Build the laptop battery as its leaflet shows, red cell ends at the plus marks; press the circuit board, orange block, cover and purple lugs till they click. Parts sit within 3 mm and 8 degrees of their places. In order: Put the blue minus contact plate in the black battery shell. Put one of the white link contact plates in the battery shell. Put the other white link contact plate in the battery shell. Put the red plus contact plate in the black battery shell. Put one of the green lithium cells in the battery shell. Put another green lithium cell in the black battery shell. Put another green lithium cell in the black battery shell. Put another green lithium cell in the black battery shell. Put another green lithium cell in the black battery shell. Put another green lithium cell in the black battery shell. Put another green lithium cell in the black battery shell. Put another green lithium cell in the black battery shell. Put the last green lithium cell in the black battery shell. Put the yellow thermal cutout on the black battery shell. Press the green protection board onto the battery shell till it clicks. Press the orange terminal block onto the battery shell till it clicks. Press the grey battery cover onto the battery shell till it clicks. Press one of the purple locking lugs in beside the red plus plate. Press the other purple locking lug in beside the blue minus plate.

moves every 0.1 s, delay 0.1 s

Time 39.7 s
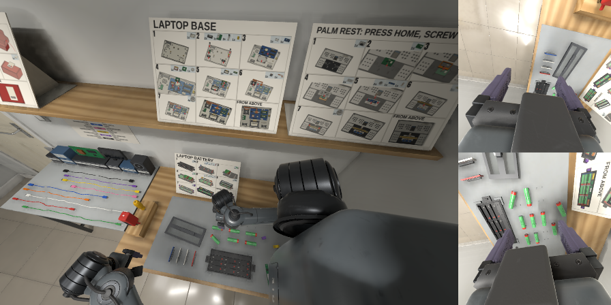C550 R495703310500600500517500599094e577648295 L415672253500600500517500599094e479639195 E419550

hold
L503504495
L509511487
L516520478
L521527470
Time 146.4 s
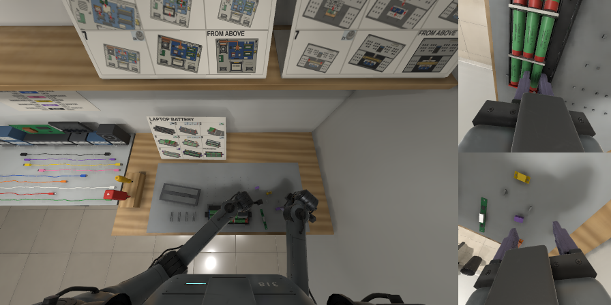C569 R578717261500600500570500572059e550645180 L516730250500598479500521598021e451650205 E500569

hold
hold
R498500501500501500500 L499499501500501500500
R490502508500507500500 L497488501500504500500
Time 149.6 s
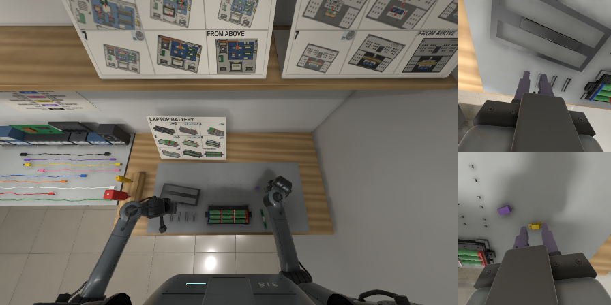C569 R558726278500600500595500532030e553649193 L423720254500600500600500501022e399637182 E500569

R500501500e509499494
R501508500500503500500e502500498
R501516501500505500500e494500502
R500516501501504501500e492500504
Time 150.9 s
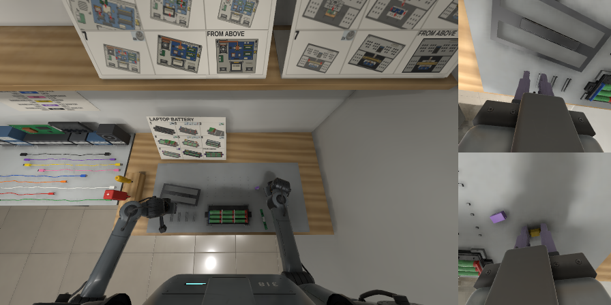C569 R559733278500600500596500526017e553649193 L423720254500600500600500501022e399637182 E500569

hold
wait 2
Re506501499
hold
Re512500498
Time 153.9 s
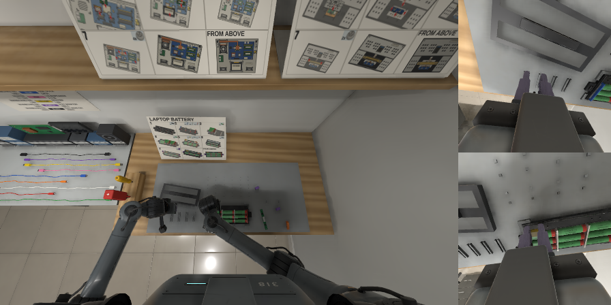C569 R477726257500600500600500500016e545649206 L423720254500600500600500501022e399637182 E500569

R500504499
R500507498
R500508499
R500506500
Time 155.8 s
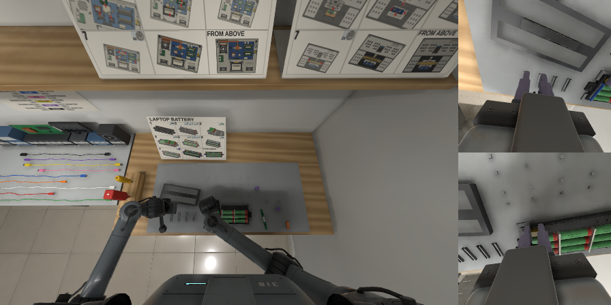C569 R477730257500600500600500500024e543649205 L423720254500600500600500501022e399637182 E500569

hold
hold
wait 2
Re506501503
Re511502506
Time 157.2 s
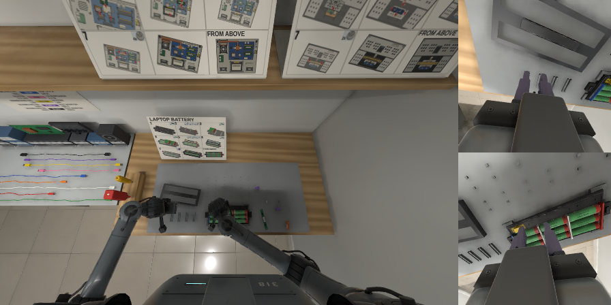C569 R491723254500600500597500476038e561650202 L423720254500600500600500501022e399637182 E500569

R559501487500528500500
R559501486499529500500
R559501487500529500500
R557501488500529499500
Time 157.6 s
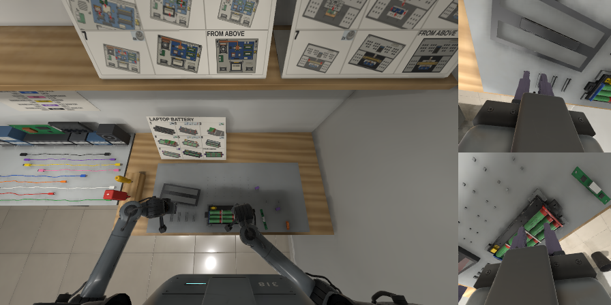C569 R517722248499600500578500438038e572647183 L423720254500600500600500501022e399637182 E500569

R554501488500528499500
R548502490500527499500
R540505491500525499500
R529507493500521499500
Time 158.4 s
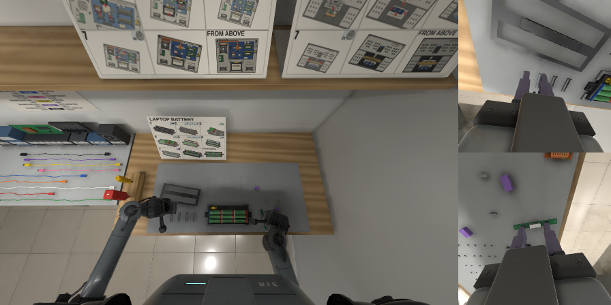C569 R550726241499600500521500402038e552636160 L423720254500600500600500501022e399637182 E500569

R500500500
hold
hold
hold
R501500500 L501500500
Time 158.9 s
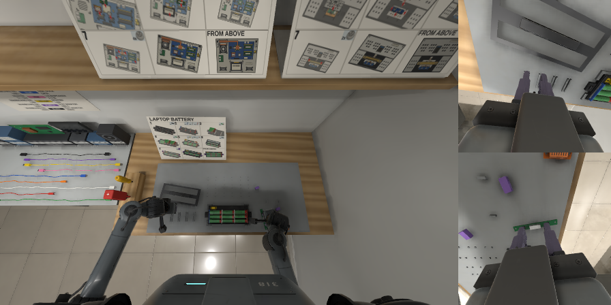C569 R550726241500600500521500402038e552636160 L423720254500600500600500501022e399637182 E500569

R503500500 L503500500 B500503500
R506500500 L507500500 B501506500
R508500499 L508500499 B501510500
R511500499 L511500499 B501512500
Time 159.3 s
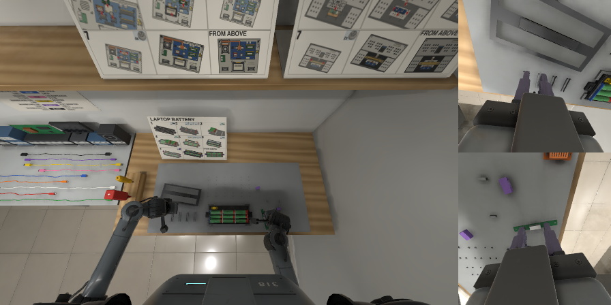C568 R550726242500600500521500402038e551635161 L424720255500600500600500501022e399637183 E500569

R511500498 L512500498 B501512500
R511500499 L511500499 B501511500
R510500500 L509500500 B501510500
R507500499 L507500499 B500507500
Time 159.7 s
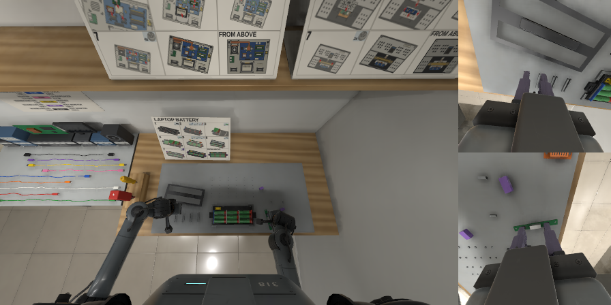C569 R553725244500600500520500402038e545634163 L427719258500600500600500499022e399637187 E500569

R504500499
hold
hold
hold
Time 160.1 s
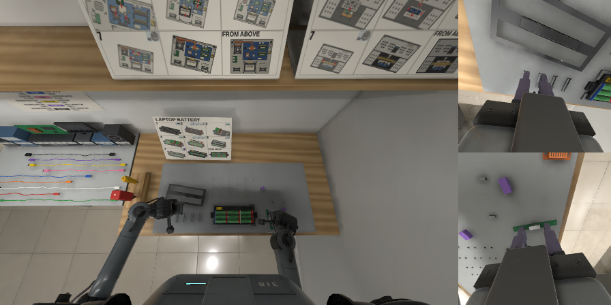C568 R560726240500600500521500402038e549635159 L434720254500600500600500500022e404638182 E500569

hold
hold
R500509500e501502502
R499517500e503503504
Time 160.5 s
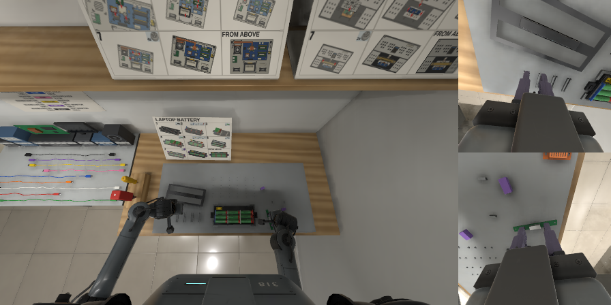C568 R560726240500600500521500402038e549635159 L434720254500600500600500500022e404638182 E500569

R499516500e502503504
R500510500
R500505500
hold
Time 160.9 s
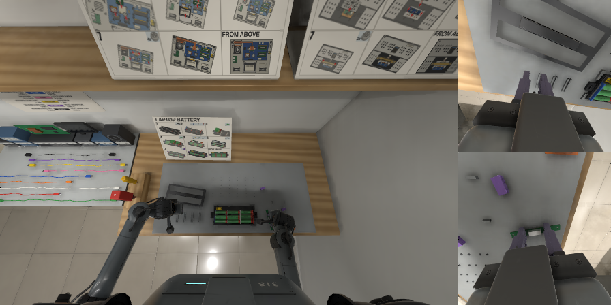C568 R560732240500600500521500402038e550636161 L433720254500600500600500500022e404638182 E500569

hold
R500500500500500500462
hold
hold
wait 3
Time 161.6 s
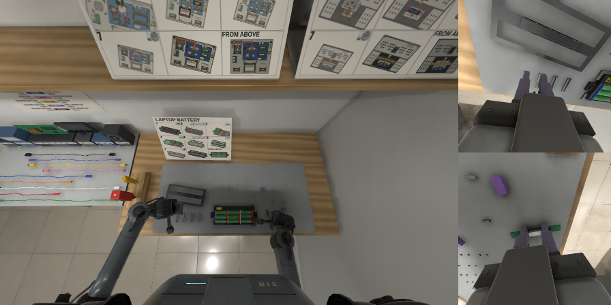C568 R560732240500600500521500402025e549636161 L434720254500600500600500500022e404638182 E500569

R500498500
R498489501500495500500
R493480503500488500500
R478478508500481500500
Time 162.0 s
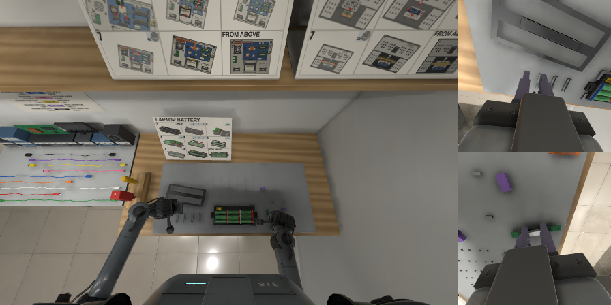C568 R559729241500600500526500404025e551636160 L433720254500600500600500500022e404638182 E500569

R461481512500475500500
R450489515500471500500
R447496516500468501500
R445500516499467501500
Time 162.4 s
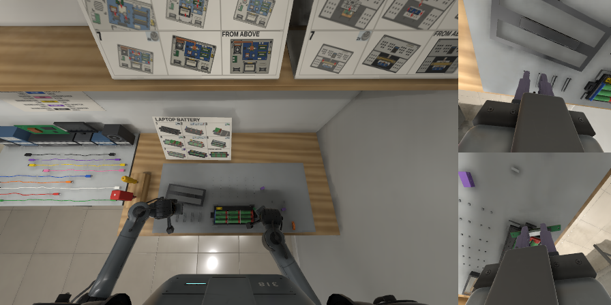C568 R541722246501600500562500421025e572639165 L434720254500600500600500500022e404638182 E500569

R445500516499466500500
R449500516500466500500
R454501516500468501500
R461502513500470501500
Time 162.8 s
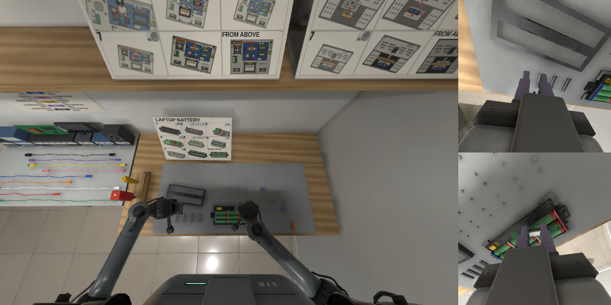C568 R519723253501600500592499462025e577647186 L434720254500600500600500500022e404638182 E500569

R469503509500473501500
R482505506500480501500
R491506503500487501500
R497504501500494500500
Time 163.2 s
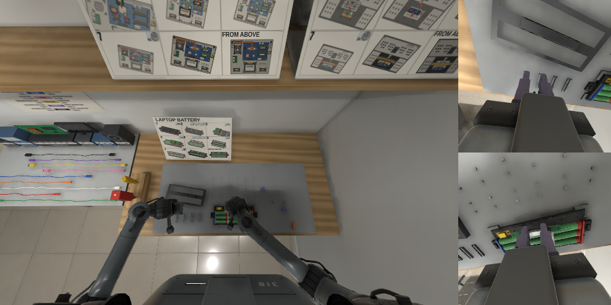C568 R508725256500600500600500497025e571649195 L433720254500600500600500500022e404638182 E500569

hold
R500499500500500500500
hold
R500500500
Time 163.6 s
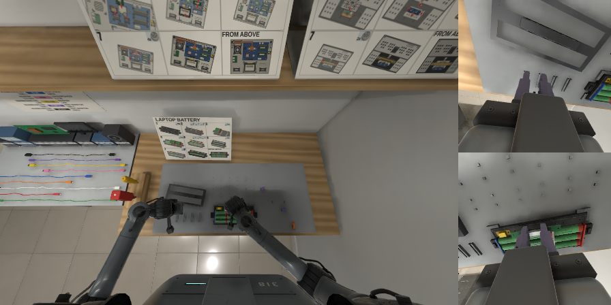C568 R507725256500600500600500500025e571649196 L434720254500600500600500500022e404638182 E500569

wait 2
R500504500
R500507500500499500500
R499507500
R500506500
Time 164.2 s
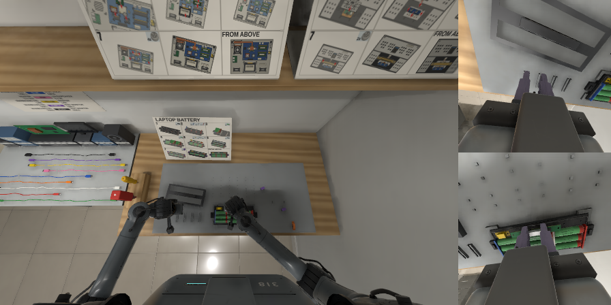C568 R507727256500600500600500500025e570649196 L434720254500600500600500500022e404638182 E500569

R500505500
R500505500
R500505500
R500505500
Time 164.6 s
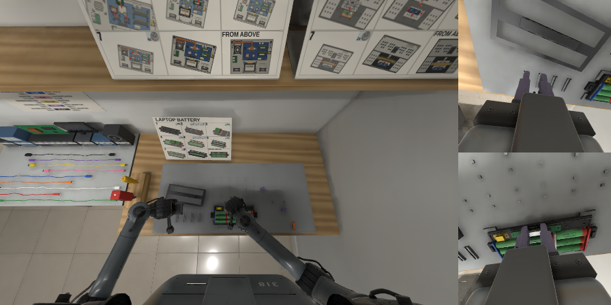C568 R507729256500600500600500501025e569649196 L434720254500600500600500500022e404638182 E500569

R500506500
R500507500
hold
hold
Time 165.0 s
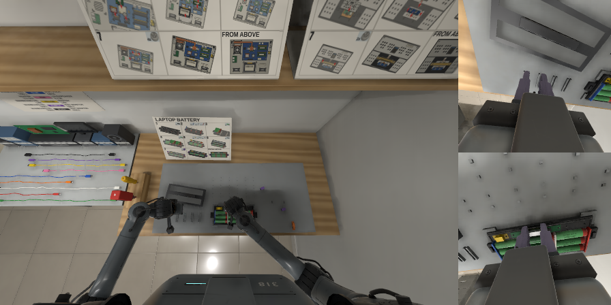C568 R507730256500600500600500501025e569649196 L434720254500600500600500500022e404638182 E500569

R500503500
R500500500
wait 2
R500500500500500500514
hold
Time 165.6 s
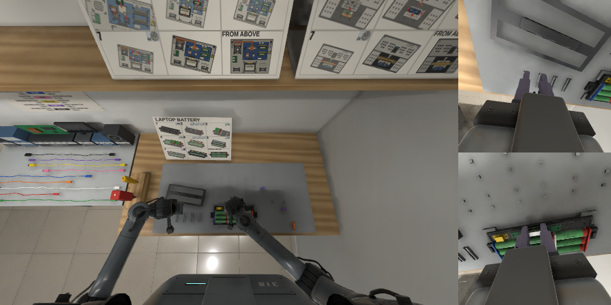C568 R507729256500600500600500501025e569649196 L434720254500600500600500500022e404638182 E500569

hold
hold
hold
hold
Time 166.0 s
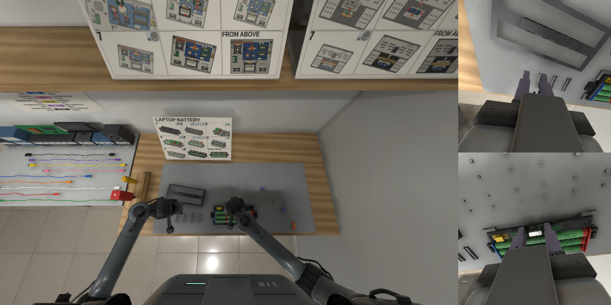C568 R507729256500600500600500501039e569649196 L434720254500600500600500500022e404638182 E500569

R501498500
R504489499500497500500
R510481497500492500500
R527484492500485500500
R545491488500479500500
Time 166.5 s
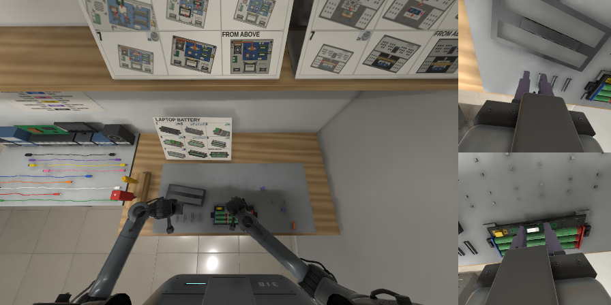C568 R509725256500600500600500506039e573649195 L433720254500600500600500500022e404638182 E500569

R555496484500476500500
R557499483500474500500
R556500483500473500500
R557500484500472500500
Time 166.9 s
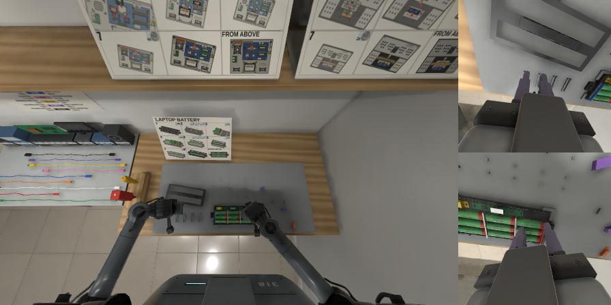C568 R531722249500600500591500541039e584643179 L434720254500600500600500500022e404638182 E500569

R557500484500471499500e509483470
R557501483500471499500e510484477
R558501484500471500500e513485482
R556500484500471500500
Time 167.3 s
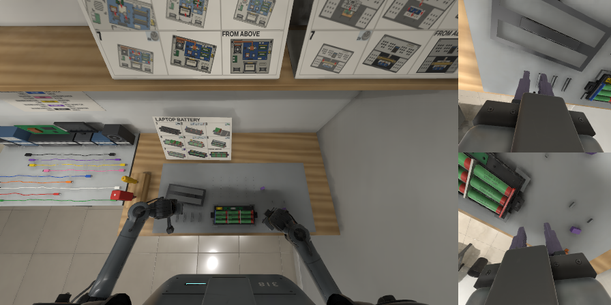C568 R556722242500600500565500576039e588635165 L434720254500600500600500500022e404638182 E500569

R553500484500473500500
R548501486499474500500
R539504488499475499500
R530506491500478499500
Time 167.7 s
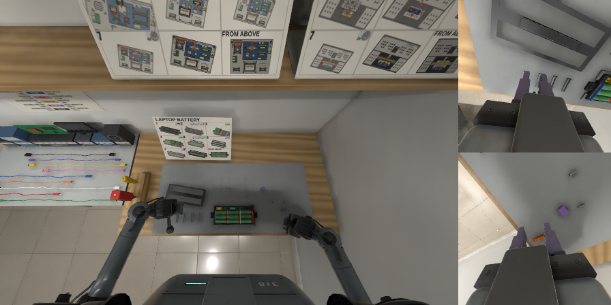C568 R580722235500600500527500596039e601627162 L434720254500600500600500500022e404638182 E500569

R519507494500483500500
R509508498500489500500
R502505500500495500500
hold
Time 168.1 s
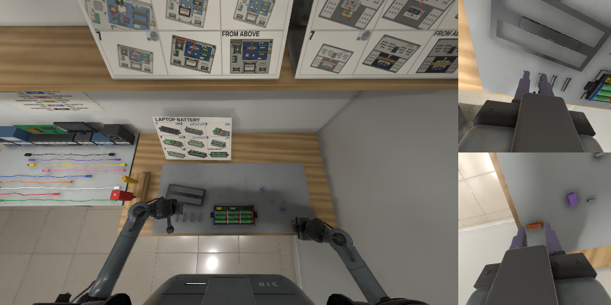C568 R589725232500600500501500600039e611622165 L434720254500600500600500500022e404638182 E500569

hold
R501509499500500500500
R501517499
R500516500
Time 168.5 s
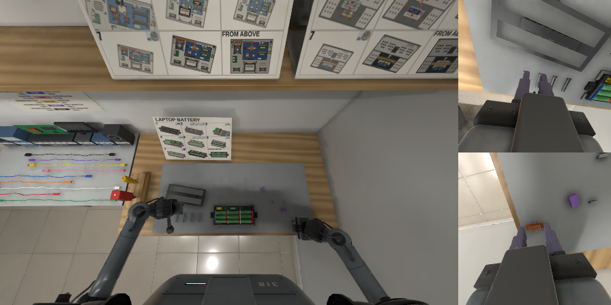C568 R589727232500600500500500600039e612622166 L434720254500600500600500500022e404638182 E500569

R500511500
hold
R500501500
hold
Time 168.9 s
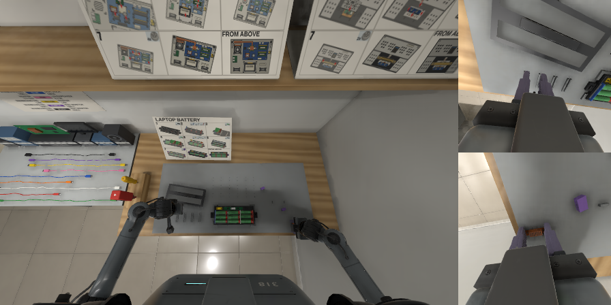C568 R589732232500600500500500600039e611623167 L434720254500600500600500500022e404638182 E500569

hold
R500500500500499500461
hold
R500500500500500500500
hold
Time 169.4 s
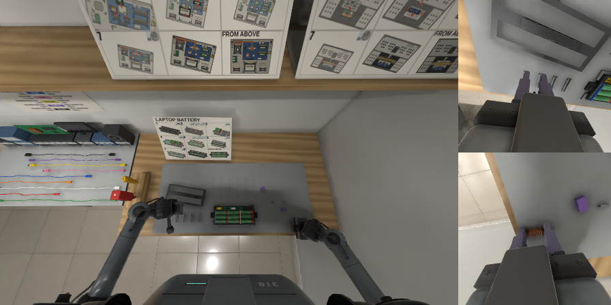C568 R589732232500600500499500600031e611623167 L434720254500600500600500500022e404638182 E500569

hold
hold
R498493501500504500500e494501495
R495481502500510500500
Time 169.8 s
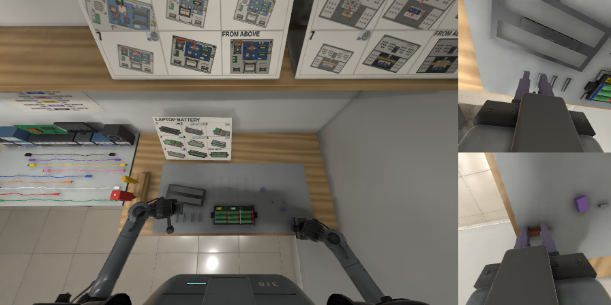C568 R589732232500600500500500600026e611623167 L434720254500600500600500500022e404638182 E500569

R482476507500518500500
R462480515500526500500
R446488522500532500500
R440495523500535500500
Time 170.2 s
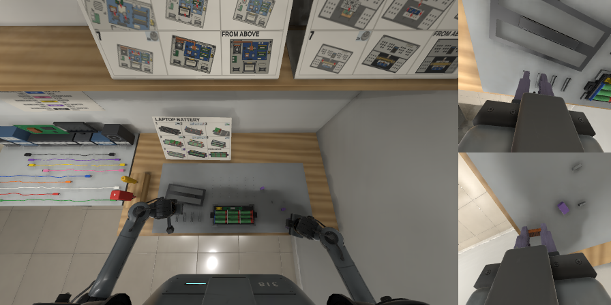C568 R574723238500600500538500593026e595631163 L433720254500600500600500500022e404638182 E500569

R440499524500537500500
R441500524500538500500
R442500523500538500500
R444500522500537500500
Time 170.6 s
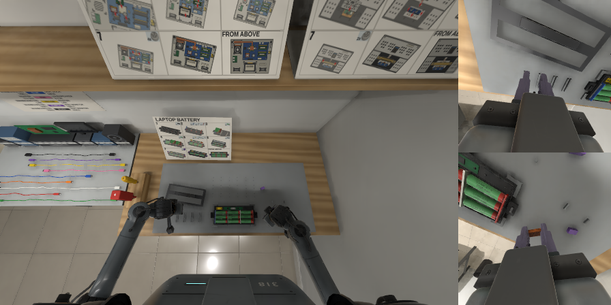C568 R548723249500600500583500556026e583640171 L434720254500600500600500500022e404638182 E500569

R452501519500535500500
R461502516501532500500
R471504511501527500500
R483506506500520500500
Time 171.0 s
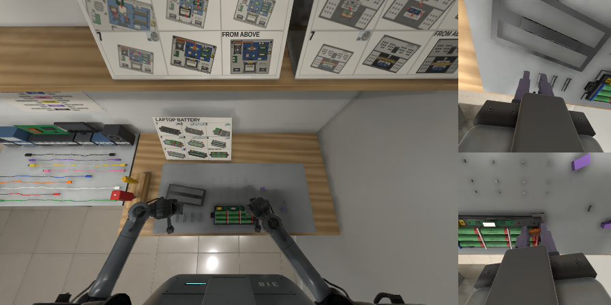C568 R530724256501600500599499511026e579645183 L433720254500600500600500500022e404638182 E500569

R492506503500512501500
hold
hold
hold
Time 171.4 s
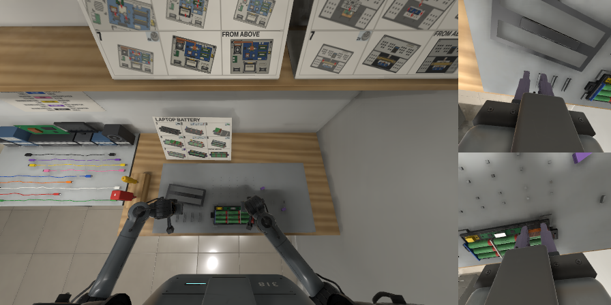C568 R528725256500600500600500500026e577646184 L434720254500600500600500500022e404638182 E500569

hold
hold
R500504500
R500507500
R500507500
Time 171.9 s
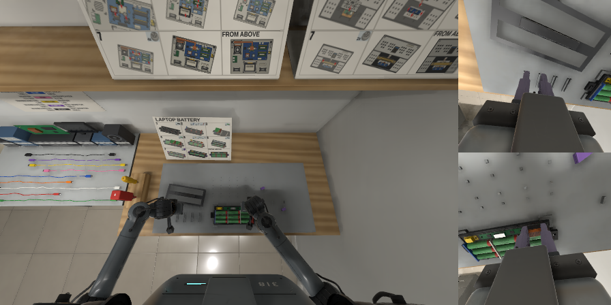C568 R528726256500600500600500500026e577646184 L434720254500600500600500500022e404638182 E500569

R501506500
R501505500
R500505500
R500505500
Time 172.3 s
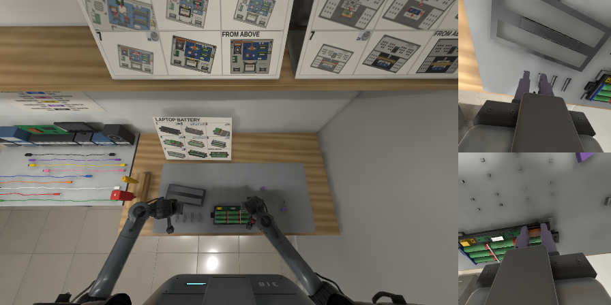C568 R528729257500600500600500501026e576646184 L434720254500600500600500500022e404638182 E500569

R500505500
R500506500
R500507500
hold
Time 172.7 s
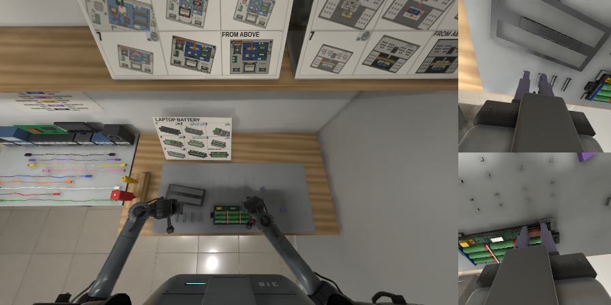C568 R528730256500600500600500501026e575647185 L434720254500600500600500500022e404638182 E500569

hold
R501503500
R501500500
hold
hold
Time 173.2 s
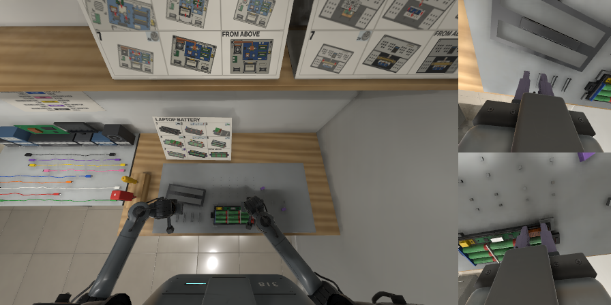C568 R528729256500600500600500501026e576646185 L433720254500600500600500500022e404638182 E500569

R500499500500500500510 L500500500500500500510
hold
hold
hold
hold
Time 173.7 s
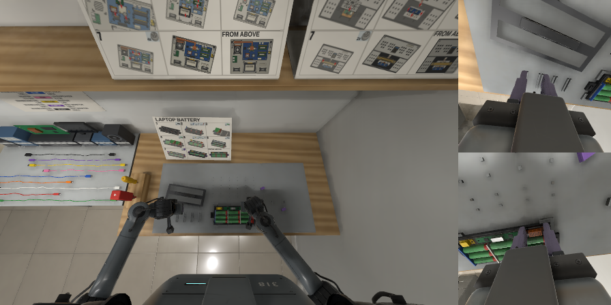C568 R528729256500600500600500501036e576646185 L433720254500600500600500500032e404638182 E500569

hold
R501499500 L501500501500498500500
R502489500 L502500508500486500500
R507480500 L503501516500473500500
R524479500 L505501520500467500500
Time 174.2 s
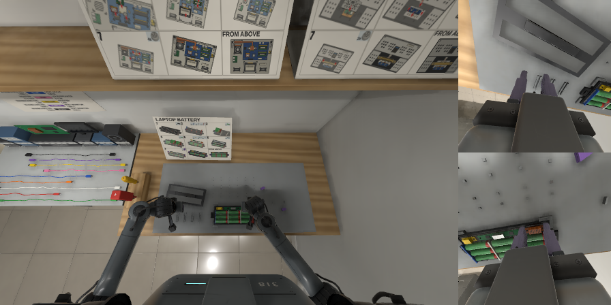C568 R529726256499600500600501501036e576646184 L434720256500600500599500515032e407640182 E500569

R541483499 L505501521500464500500
R550491497 L505501521500461500500
R554497497 L504500521500459501500
R556500498 L504500521500460501500
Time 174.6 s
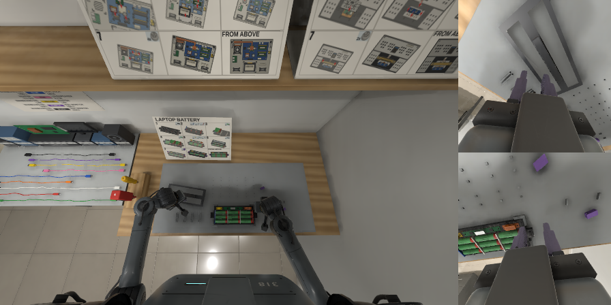C568 R550720256499600500600501501036e572642171 L436721267500600500569500572032e428647186 E500569

R556500498 L504500520500463500500
R552500498 L502500516500465500500
R546500498 L501500512501469501500
R538500499 L500500505500482501500
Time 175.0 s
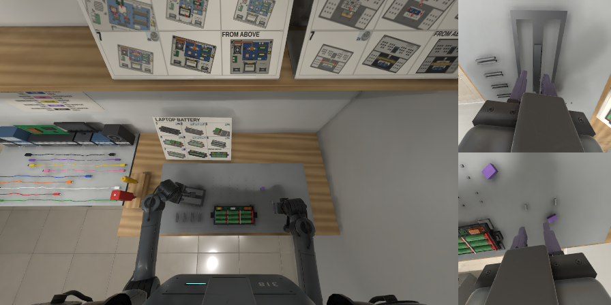C568 R571720254499600500600501501036e560641168 L438721273501600500527500596032e434648189 E500569

R530500500
R521500500 L501500500501500500500
R513500499
R506500499 L500500500500500500500
